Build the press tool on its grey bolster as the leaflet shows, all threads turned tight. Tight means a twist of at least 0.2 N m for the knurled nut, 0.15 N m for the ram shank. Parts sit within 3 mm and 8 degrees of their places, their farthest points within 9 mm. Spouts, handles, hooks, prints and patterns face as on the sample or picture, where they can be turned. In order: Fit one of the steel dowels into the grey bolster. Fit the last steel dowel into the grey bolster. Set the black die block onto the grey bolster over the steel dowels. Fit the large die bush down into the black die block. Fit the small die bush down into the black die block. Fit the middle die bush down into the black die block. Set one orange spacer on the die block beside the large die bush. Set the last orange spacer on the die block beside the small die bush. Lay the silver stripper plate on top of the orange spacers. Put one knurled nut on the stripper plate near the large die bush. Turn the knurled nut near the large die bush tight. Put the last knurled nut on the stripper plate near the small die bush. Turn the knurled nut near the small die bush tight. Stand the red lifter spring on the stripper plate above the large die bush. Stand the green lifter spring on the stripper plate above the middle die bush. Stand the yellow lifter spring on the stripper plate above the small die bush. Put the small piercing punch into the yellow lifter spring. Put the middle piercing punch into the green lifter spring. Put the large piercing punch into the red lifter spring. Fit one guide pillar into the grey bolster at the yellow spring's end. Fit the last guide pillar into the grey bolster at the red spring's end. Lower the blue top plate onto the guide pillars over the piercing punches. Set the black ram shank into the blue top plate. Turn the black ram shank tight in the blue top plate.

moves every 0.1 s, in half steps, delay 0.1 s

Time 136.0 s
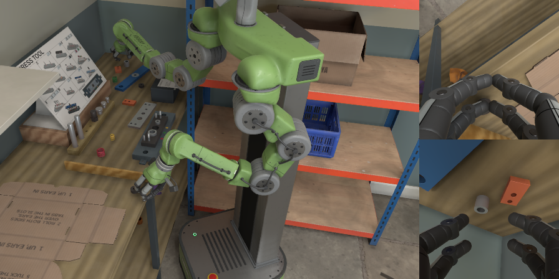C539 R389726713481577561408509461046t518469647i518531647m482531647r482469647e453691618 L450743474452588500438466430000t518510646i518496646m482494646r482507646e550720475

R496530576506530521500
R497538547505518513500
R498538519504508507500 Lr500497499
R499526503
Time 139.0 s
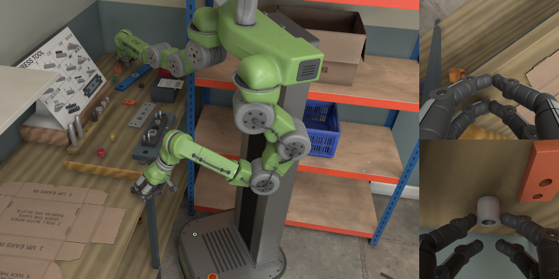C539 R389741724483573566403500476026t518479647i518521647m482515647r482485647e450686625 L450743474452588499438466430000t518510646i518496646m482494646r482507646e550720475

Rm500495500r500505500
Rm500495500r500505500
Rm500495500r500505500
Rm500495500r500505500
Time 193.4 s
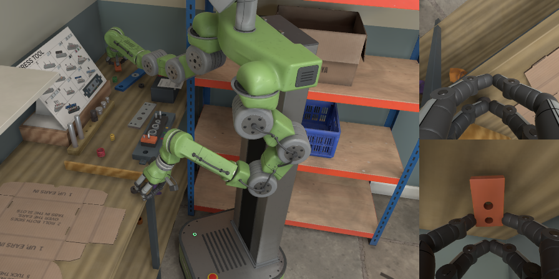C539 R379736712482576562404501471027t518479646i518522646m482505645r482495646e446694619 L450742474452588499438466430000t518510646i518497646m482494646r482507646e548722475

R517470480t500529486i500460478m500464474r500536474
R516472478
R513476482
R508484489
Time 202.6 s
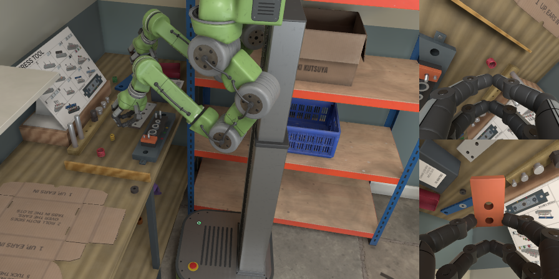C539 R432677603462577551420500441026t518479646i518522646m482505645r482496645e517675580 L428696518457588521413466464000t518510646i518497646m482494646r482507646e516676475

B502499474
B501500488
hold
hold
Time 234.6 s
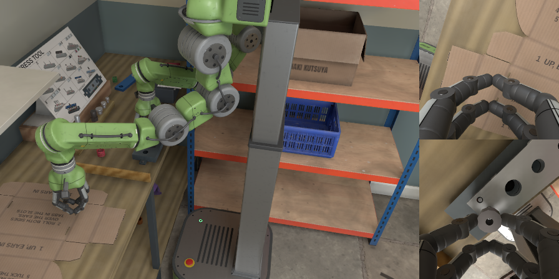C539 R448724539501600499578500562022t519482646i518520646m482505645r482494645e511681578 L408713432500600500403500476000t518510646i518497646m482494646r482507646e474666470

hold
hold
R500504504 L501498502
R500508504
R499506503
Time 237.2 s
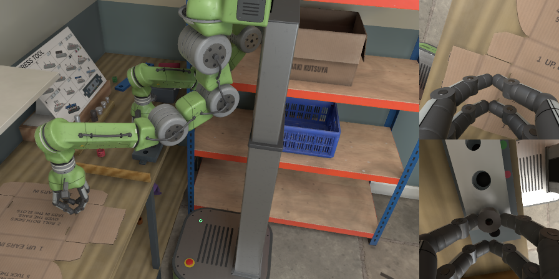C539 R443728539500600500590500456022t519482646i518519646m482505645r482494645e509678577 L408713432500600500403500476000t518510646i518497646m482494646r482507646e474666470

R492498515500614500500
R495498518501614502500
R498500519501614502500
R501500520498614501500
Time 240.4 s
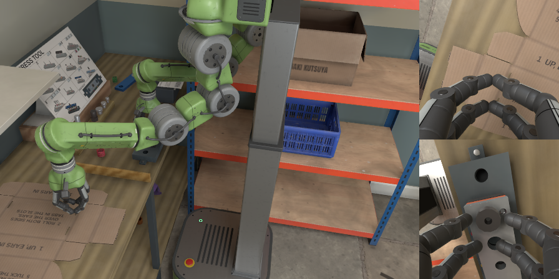C539 R445729548500600500401500515038t519473646i518527646m482520646r482480646e515674580 L408713432500600500403500476000t518510646i518497646m482494646r482507646e474666470

R485500496500388500500i500497500m500503500
R486498494500388500500
R488498493501388502500m500501500
R490500489500386500500
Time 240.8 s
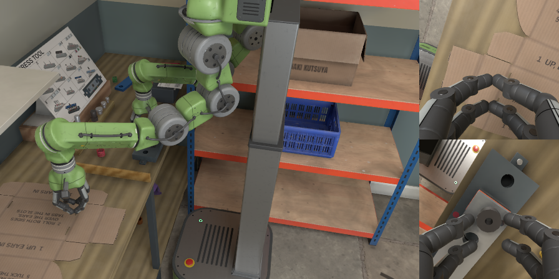C539 R442729547500600500422500437033t519476646i518525646m482524647r482477647e511677579 L408713432500600500403500476000t518510646i518497646m482494646r482507646e474666470

R493500486500386500500
R497498484500388500500
R501498484500388500500
R503498483500388500500
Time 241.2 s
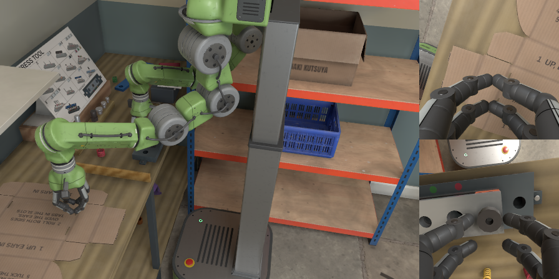C539 R440729544500600500484500401033t519476646i518525646m482524647r482477647e508679577 L408713432500600500403500476000t518510646i518497646m482494646r482507646e474666470

R505500484500388500500
R511500486498386501500
R514500488500386500500
R518498491500388500500
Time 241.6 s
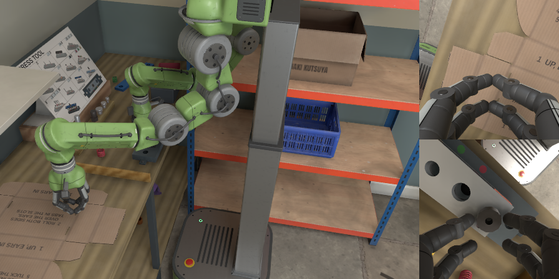C539 R441729540500600500562500422033t519476646i518525646m482524647r482477647e508681576 L408713432500600500403500476000t518510646i518497646m482494646r482507646e474666470

R519498493500388500500
R519500497500388500500
R519500502500388500500
R521498506500388500500
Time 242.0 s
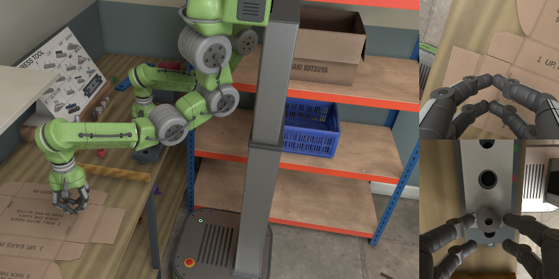C539 R444729539500600500600500493033t519476646i518525646m482524647r482477647e509684577 L408713432500600500403500476000t518510646i518497646m482494646r482507646e474666470

R520498508500386500500
R517500512500386500500
R513500514500394500500
R509500509500434500500
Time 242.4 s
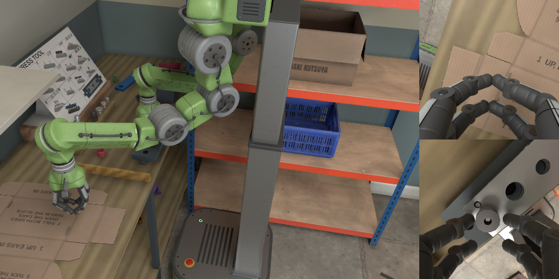C539 R448729540500600500571500570033t519476646i518525646m482524647r482477647e512687578 L408713432500600500403500476000t518510646i518497646m482494646r482507646e474666470

Re494518496
Re493514495
R500498500500500500500
R501498502
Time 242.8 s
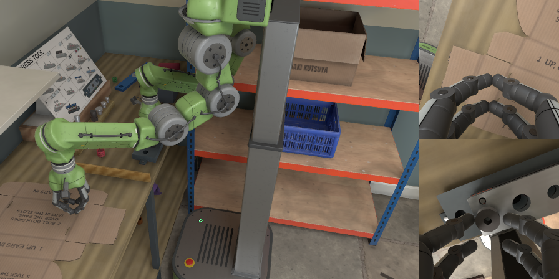C539 R449729541500600500548500588033t519476646i518525646m482524647r482477647e512689579 L408713432500600500403500476000t518510646i518497646m482494646r482507646e474666470

R503500501500502500500t499502500i500498500m500497500r500503500
R503500501500508500500t499508500i500492500m500491500r500508500
R500498500500514500500t500504500i500497500m500498500r500502500
R499498498500522500500t500506498i500491497m500491497r500509497
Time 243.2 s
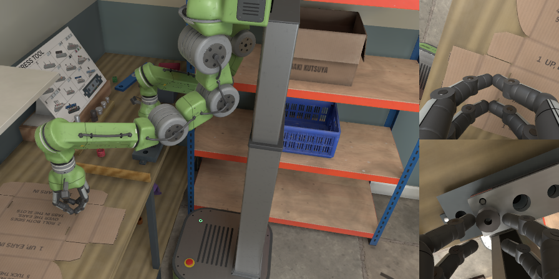C539 R449729541500600500551500586025t518479647i518521647m482520647r482481647e512689579 L408713432500600500403500476000t518510646i518497646m482494646r482507646e474666470

R498500496500534500500t500512495i500483493m500483493r500517493
R495500494498564501500t500519492i500473488m500474488r500526488e491498495
R490498494498594501500t500518492e490496494
R488498493500608500500t500520492i500472488m500485493r500515493e488492493
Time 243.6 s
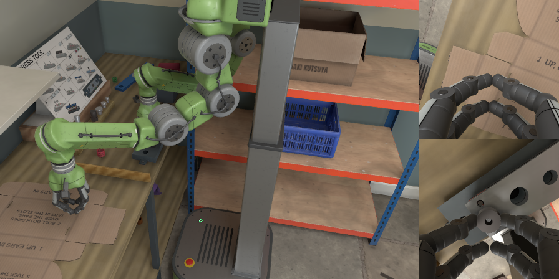C539 R448729540500600500573500569021t518481646i518519645m482506641r482494641e511688578 L408713432500600500403500476000t518510646i518497646m482494646r482507646e474666470

R485498496500610500500
R485498501500610500500
R486498503500612500500i500471487
R486498507501612502500
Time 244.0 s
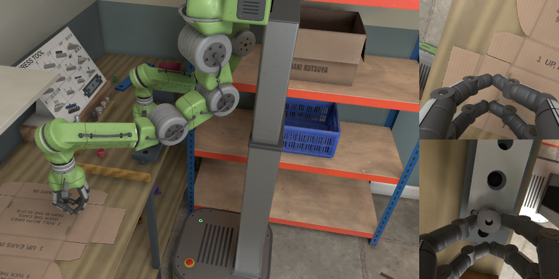C539 R444729539500600500599500485021t518482646i518519646m482506642r482495642e508685576 L408713432500600500403500476000t518510646i518497646m482494646r482507646e474666470

R487498511501610502500
R488498512500610500500
R492498515500612500500
R495498518500612500500
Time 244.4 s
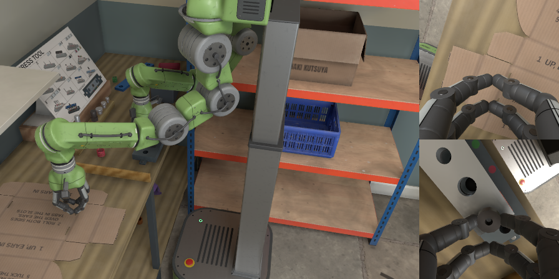C539 R441729541500600500557500418021t518482646i518519646m482506642r482495642e507682576 L408713432500600500403500476000t518510646i518497646m482494646r482507646e474666470

R498498519501610502500
R501498520501610502500e507494505
R504498518498610501500
R509498518498610501500
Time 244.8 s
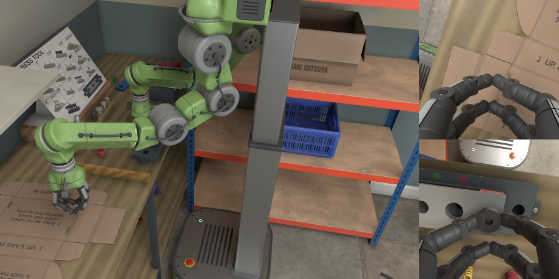C539 R440729544500600500488500401021t518482646i518519646m482506642r482495642e508680577 L408713432500600500403500476000t518510646i518497646m482494646r482507646e474666470

R511498517500610500500
R513500514500610500500
R515498513500612500500
R518498509500612500500
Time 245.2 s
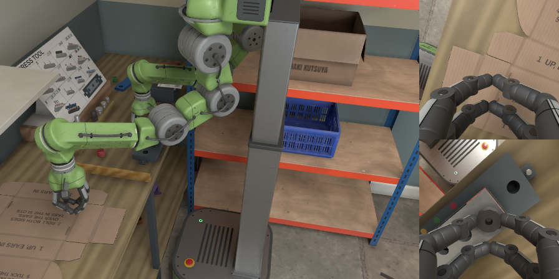C539 R442729547500600500414500449021t518482646i518518646m482506642r482495642e513675580 L408713432500600500403500476000t518510646i518497646m482494646r482507646e474666470

R518500505500610500500
R519500502500610500500e514490506
R520500499500610500500
R518500496500610500500
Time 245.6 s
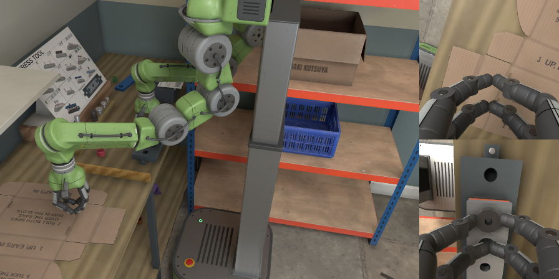C539 R446729548500600500402500518021t518481646i518518646m482506642r482495642e515673581 L408713432500600500403500476000t518510646i518497646m482494646r482507646e474666470

R516500492500612500500
R514498488500612500500
R512500488498604501500
R507500492498564501500
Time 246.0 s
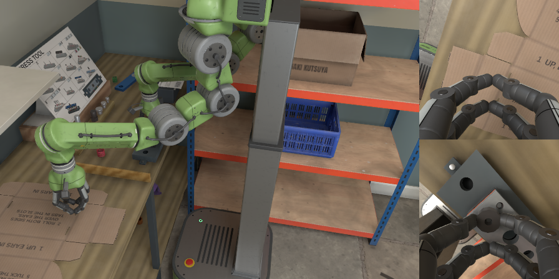C539 R449729546500600501446500584021t518481646i518518646m482506642r482495642e517669581 L408713432500600500403500476000t518510646i518497646m482494646r482507646e474666470

R504498498500524500500
hold
hold
R502500504500492500500t500515494i500478491m500489494r500511494
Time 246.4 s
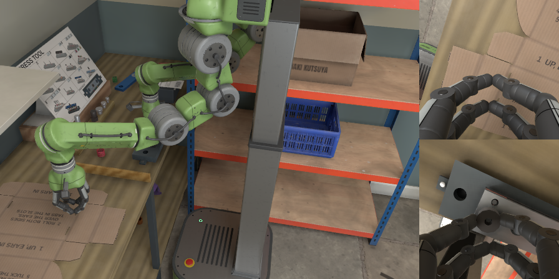C539 R449729544500600500473500596021t518481646i518518646m482506642r482495642e517667581 L408713432500600500403500476000t518510646i518497646m482494646r482507646e474666470

R503500505500486500500t500505498i500492497m500496498r500504498
R503498505498478501500t500499500i500501500m500501500r500499500
R501500506500464500500t500499500m500501500r500499500
R496500511500432500500t500499500i500502500m500502500r500498500e497518499 Le500498500
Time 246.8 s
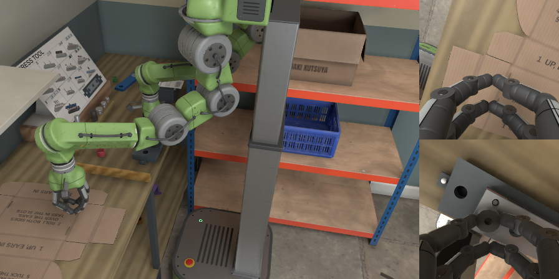C539 R449729545500600500460500592024t518480646i518520646m482507642r482493642e517668582 L408713432500600500403500476000t518510646i518497646m482494646r482507646e474666470

R491498513500400500500t500498500i500502500m500502500r500498500
R488498512500386500500t500496500i500504500m500507501r500493501
R485498510500382500500t500496500i500504500m500511503r500488503
R484500508500382500500t500498500i500502500m500512503r500488503
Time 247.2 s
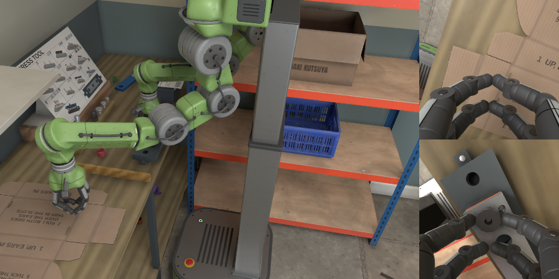C539 R447729547500600500410500543031t518476647i518523646m482511643r482489643e515672581 L408713432500600500403500476000t518510646i518497646m482494646r482507646e474666470

R484500503500382500500t500501500m500509503r500490503
R484500499500380500500m500506502
R484498495500380500500
R486498489500382500500
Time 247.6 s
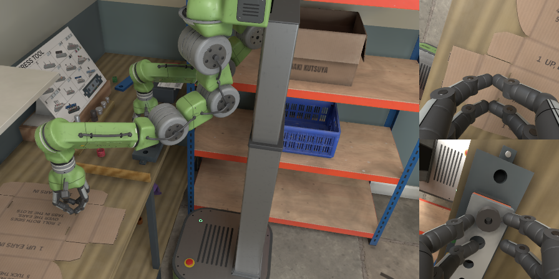C539 R443729548500600500410500457032t518476647i518525646m482522646r482478646e512675579 L408713432500600500403500476000t518510646i518497646m482494646r482507646e474666470

R489498487500382500500m500501500r500499500
R493498486498382501500m500501500
R497498484498380501500
R500500482500380500500
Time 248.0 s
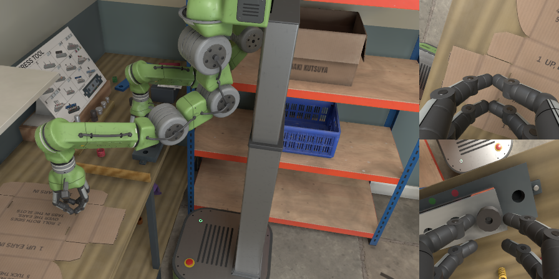C539 R440729545500600500464500407032t518476647i518524646m482523647r482477646e509678578 L408713432500600500403500476000t518510646i518497646m482494646r482507646e474666470

R505500482501380502500
R510500484500382500500
R513498485500382500500
R514498488500382500500
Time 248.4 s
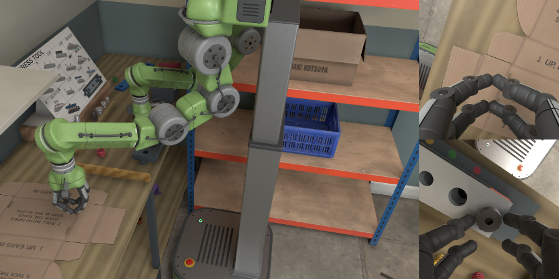C539 R441729541500600500550500413032t518476647i518524646m482524647r482477646e508681577 L408713432500600500403500476000t518510646i518497646m482494646r482507646e474666470

R518500491500382500500
R520500495500380500500
R521498498500380500500
R520498504500382500500
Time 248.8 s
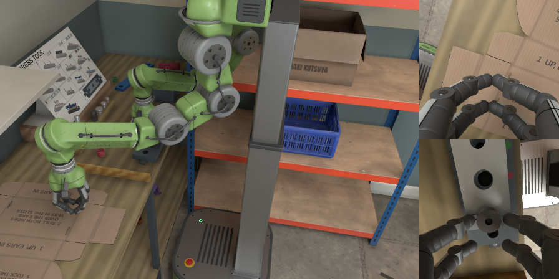C539 R444729539500600500599500483032t518476647i518524646m482524647r482477646e509683577 L408713432500600500403500476000t518510646i518497646m482494646r482507646e474666470

R520500508500382500500
R519500511500382500500
R517500512500388500500
R509500509500430500500
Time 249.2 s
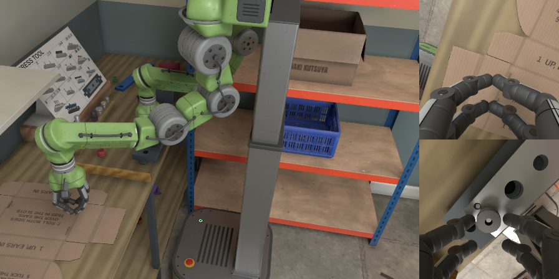C539 R448729540500600500569500572032t518476647i518524646m482524647r482477646e512687579 L408713432500600500403500476000t518510646i518497646m482494646r482507646e474666470

R504500505500474500500
R501498502
hold
R503498501500502500500t500503500i500498500m500497500r500502500
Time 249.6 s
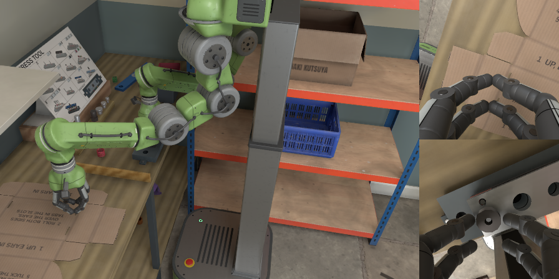C539 R449729541500600500552500585032t518476647i518524646m482524647r482477646e512688579 L408713432500600500403500476000t518510646i518497646m482494646r482507646e474666470

R503498501500508500500t500508500i500492500m500492500r500507500
R502500499500514500500t500503500i500497500m500498500r500502500
R499500498500522500500t500505498i500492497m500492497r500508498
R499500498500534500500t500512495i500483493m500484493r500516494
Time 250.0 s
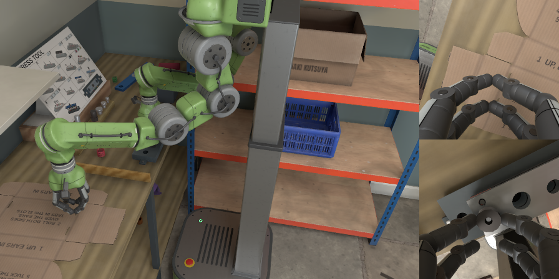C539 R448729540500600500558500581025t518480647i518521647m482519647r482481646e512687579 L408713432500600500403500476000t518510646i518497646m482494646r482507646e474666470

R496500495500564500500t500519491i500473487m500474487r500525488
R490498494500594500500t500519492m500479490r500521490
R486498494500608500500t501521491i500472488m500486494r500514493
R485498496498612501500r500514494
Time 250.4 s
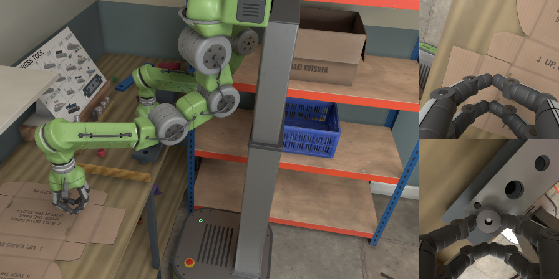C539 R447729539500600500587500549021t518481646i518519645m482505640r482494641e511685578 L408713432500600500403500476000t518510646i518497646m482494646r482507646e474666470

R485498501498612501500
R485498505500610500500
R487498509500610500500
R487498511501610502500
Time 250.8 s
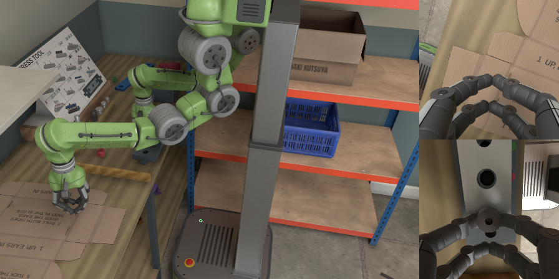C539 R443729539500600500595500470021t519482646i518519646m482505641r482494642e509681577 L408713432500600500403500476000t518510646i518497646m482494646r482507646e474666470

R491498513501610502500e496492500
R495498516500612500500
R495498518500612500500
R500498518500610500500 Lm500503498
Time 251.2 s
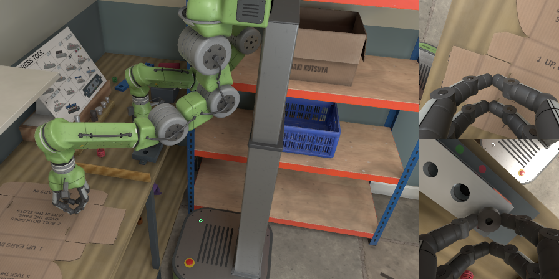C539 R440729541500600500543500410021t519482646i518519646m482505641r482494642e508679577 L408713432500600500403500476000t518510646i518497646m482494646r482507646e474666470

R504498518500610500500
R507498519500610500500
R511498517500610500500 Lm500503499
R513498514500612500500
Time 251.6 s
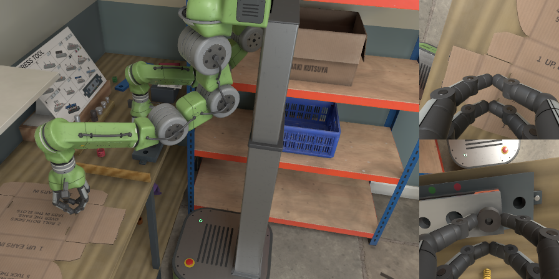C539 R441729545500600500455500411021t519482646i518519646m482505641r482494642e510674578 L408713432500600500403500476000t518510646i518497646m482493646r482507646e474666470

R515498513500612500500e514488506
R516498510500610500500e515492508
R519498506500610500500t499520492i501471487
R519498502500610500500 Lm500504499
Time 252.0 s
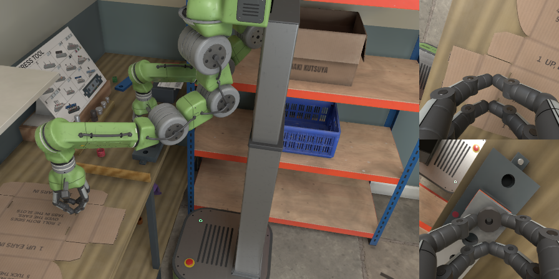C539 R444729548500600500404500472021t519482646i518519646m482505641r482494642e514672580 L408713432500600500403500476000t518510646i518497646m482493646r482507646e474665470

R520500499500612500500
R519500497500612500500e512494505
R517500494500610500500e509500505
R515500490500610500500e506504504
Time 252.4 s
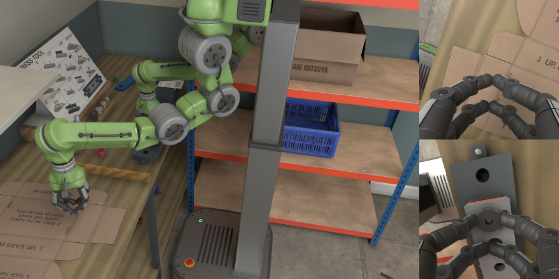C539 R447729547500600500410500543021t518482646i518519646m482505641r482494642e516669581 L408713432500600500403500476000t518510646i518497646m482494646r482507646e474665470

R512500488500610500500e504498503
R510498488500604500500e501502502
R507500492500566500500e500504500
R504500498500524500500e500504500
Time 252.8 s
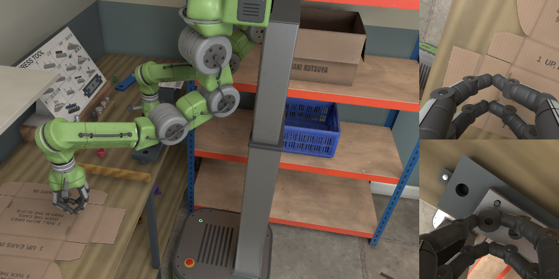C539 R449729545500600500467500594021t518481646i518519646m482505641r482494642e517670581 L408713432500600500403500476000t518510646i518497646m482494646r482507646e474666470

hold
hold
R502498504500494500500t501516494i501478491m500490495r500511495
R502498504500486500500t500505498i500492497m500496498r500504498
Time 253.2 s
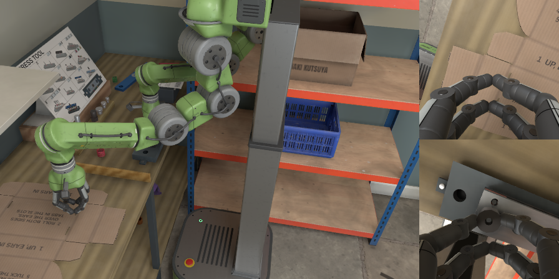C539 R449729544500600500477500597021t518481646i518519646m482505641r482494642e517670581 L408713432500600500403500476000t518510646i518497646m482494646r482507646e474666470

R501500506500478500500t500499500i500501500m500501500r500499500
R501500506498466501500i500501500m500501500r500499500
R498500510498436501500t500499500i500502500m500502500r500498500
R494500514500406500500t500498500i500502500m500502500r500498500
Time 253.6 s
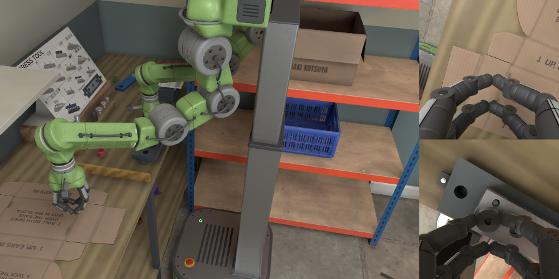C539 R449729545500600500456500590025t518479647i518521646m482507642r482492642e517671582 L408713432500600500403500476000t518510646i518497646m482494646r482507646e474666470

R488498512501392502500t500496500i500504500m500504500r500497500
R487498511501388502500t500496499i500503500m500503500r500497500
R486498507500388500500t500498499i500502500m500505501r500495501
R485500505500388500500t500501500i500499500m500509503r500491503
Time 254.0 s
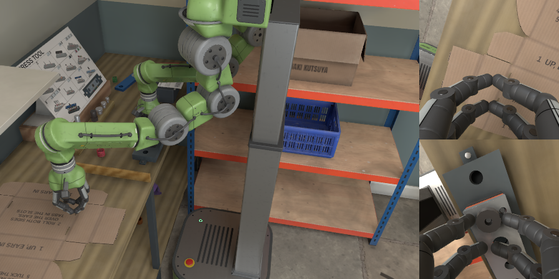C539 R446729548500600500405500532033t518475646i518524646m482510642r482489642e515674581 L408713432500600500403500476000t518510646i518497646m482494646r482507646e474666470

R485500501500388500500i500499500m500511503r500490503
R485498496500386500500t500501501m500509504r500491503
R486498494500388500500m500506502
R489498492501390502500i500501500r500496501
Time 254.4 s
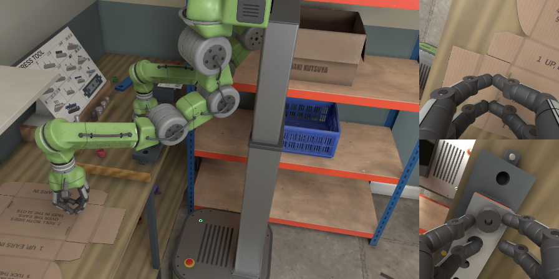C539 R442729547500600500413500451031t518476647i518523646m482521646r482479646e511677579 L408713432500600500403500476000t518510646i518497646m482494646r482507646e474666470

R492500488500388500500m500502501
R493500486500388500500
R497498484500388500500m500501500
R500498482500388500500
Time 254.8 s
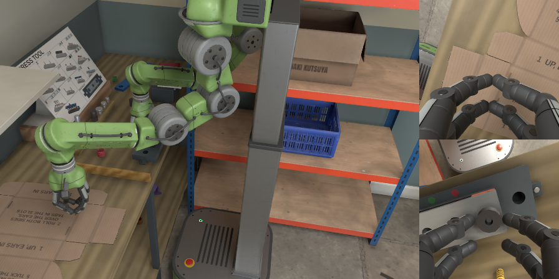C539 R440729545500600500466500406032t518476647i518524646m482523647r482476646e509679578 L408713432500600500403500476000t518510646i518497646m482494646r482507646e474666470

R505498484500390500500
R508500485500390500500
R511500486498388501500
R513500489500388500500
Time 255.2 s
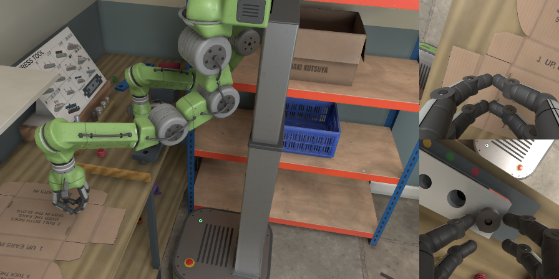C539 R441729540500600500555500417032t518476647i518524646m482524646r482476646e508682576 L408713432500600500403500476000t518510646i518497646m482494646r482507646e474666470

R516498492500388500500
R519498493500388500500
R520500499500388500500
R519500502500388500500
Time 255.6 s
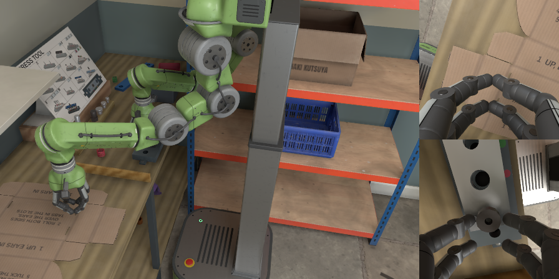C539 R444729539500600500599500485032t518476647i518524646m482524646r482476646e509685577 L408713432500600500403500476000t518510646i518497646m482494646r482507646e474666470

R518498505500390500500
R519498506500390500500
R517500512500388500500
R513500514500396500500
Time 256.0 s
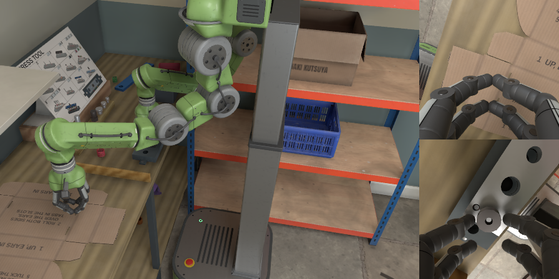C539 R447729539500600500585500553032t518476647i518524646m482524646r482476646e511687578 L408713432500600500403500476000t518510646i518497646m482494646r482507646e474666470

R509498509500434500500
R504500505500476500500
hold
hold
